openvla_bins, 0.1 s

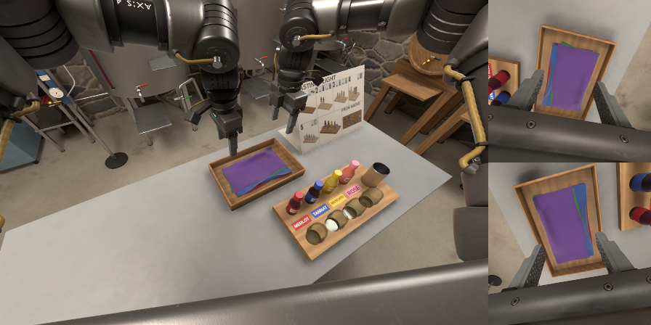R 123 -130 586, 0 64 77, 48 68 -56, 70. L -50 -57 527, 0 64 77, -48 -68 56, 69. Base. Camera 624, 0 -63 -77

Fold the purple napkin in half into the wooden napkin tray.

done
